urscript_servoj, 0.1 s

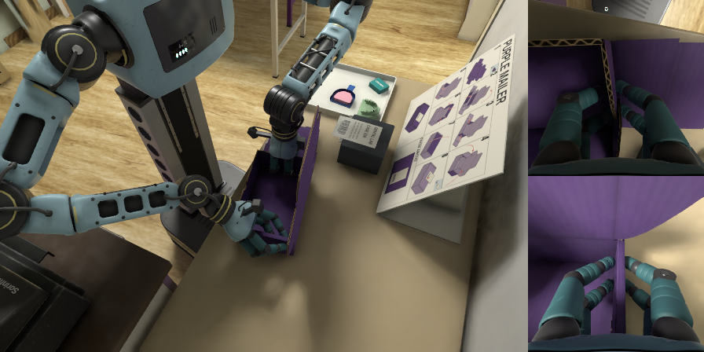R joints 40 70 -80 127 2 -40 157, 467 -183 845, 73 28 -62, 41 -91 7, 7, tips 19 -8 130, 19 15 131, -19 14 131, -19 -9 131. L joints 81 18 -107 107 75 -75 22, 351 10 820, 0 2 -100, -35 94 2, 0, tips 19 4 131, 19 -9 127, -19 -3 126, -19 9 129. Torso joints 693. Base. Camera 647 -416 1535, -37 42 -83, 79 61 -5
servoj([0.6977, 1.2169, -1.3878, 2.2118, 0.0328, -0.7066, 2.7319]) # right
rq_move(239) # right
set_thumb([0.019, -0.008, 0.130]) # right
set_index([0.019, 0.015, 0.131]) # right
set_middle([-0.019, 0.014, 0.131]) # right
set_ring([-0.019, -0.009, 0.131]) # right
servoj([1.4084, 0.3161, -1.8637, 1.8594, 1.3176, -1.3121, 0.3842]) # left
rq_move(255) # left
set_thumb([0.019, 0.004, 0.131]) # left
set_index([0.019, -0.009, 0.127]) # left
set_middle([-0.019, -0.003, 0.126]) # left
set_ring([-0.019, 0.009, 0.129]) # left
set_torso([0.693])
set_base([0.000, 0.000, 0.0000])

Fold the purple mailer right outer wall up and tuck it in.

servoj([0.6809, 1.2049, -1.3734, 2.1709, 0.0967, -0.6721, 2.7505]) # right
rq_move(255) # right
set_thumb([0.019, -0.006, 0.131]) # right
set_index([0.019, 0.014, 0.131]) # right
set_middle([-0.019, 0.011, 0.131]) # right
set_ring([-0.019, -0.010, 0.131]) # right
servoj([1.4079, 0.3182, -1.8614, 1.8566, 1.3189, -1.3078, 0.3787]) # left
rq_move(254) # left
set_thumb([0.019, 0.006, 0.131]) # left
set_index([0.019, -0.011, 0.127]) # left
set_middle([-0.019, -0.005, 0.126]) # left
set_ring([-0.019, 0.011, 0.129]) # left
set_torso([0.692])
